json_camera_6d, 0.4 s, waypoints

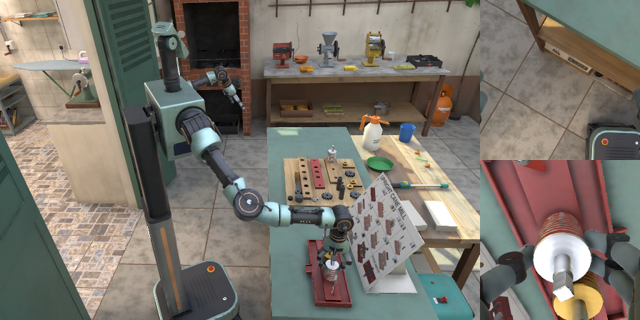R 345 395 1224, 3 85 53, -95 -15 29, 39, tips 0 -28 145, 12 28 146, -12 28 146. L -10 -348 2033, 43 65 62, 41 47 -78, 126, tips 0 75 145, 12 -74 147, -12 -74 147. Base. Camera 1100, -4 -85 -53
{"right": {"position": [0.345, 0.395, 1.224], "rotation": [-0.325, 0.506, -0.799, -0.945, -0.151, 0.289], "gripper": 0.039, "thumb": [0.000, -0.028, 0.145], "index": [0.012, 0.028, 0.146], "middle": [-0.012, 0.028, 0.146]}, "left": {"position": [-0.010, -0.348, 2.033], "rotation": [0.803, -0.593, 0.062, 0.409, 0.473, -0.780], "gripper": 0.126, "thumb": [0.000, 0.075, 0.145], "index": [0.012, -0.074, 0.147], "middle": [-0.012, -0.074, 0.147]}, "base": [0.000, 0.000, 0.000]}

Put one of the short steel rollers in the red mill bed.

{"right": {"position": [0.345, 0.395, 1.224], "rotation": [-0.325, 0.505, -0.799, -0.945, -0.151, 0.289], "gripper": 0.042, "thumb": [0.000, -0.030, 0.145], "index": [0.012, 0.030, 0.146], "middle": [-0.012, 0.031, 0.146]}, "left": {"position": [-0.011, -0.348, 2.034], "rotation": [0.803, -0.593, 0.063, 0.409, 0.472, -0.781], "gripper": 0.126, "thumb": [0.000, 0.075, 0.145], "index": [0.012, -0.074, 0.147], "middle": [-0.012, -0.074, 0.147]}, "base": [0.000, 0.000, 0.000]}
